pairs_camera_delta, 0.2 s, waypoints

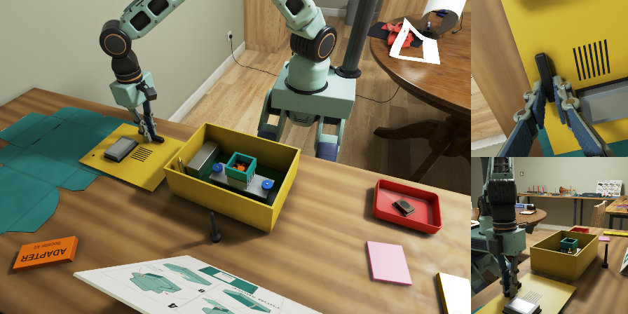R -262 -73 807, 4 71 71, -43 65 -62, 13. Base. Camera 545, -4 -71 -71

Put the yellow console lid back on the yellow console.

position x=-1 y=-12 z=-12 grip=-13 | base forward=+0 left=+0 turn_left=+0.0
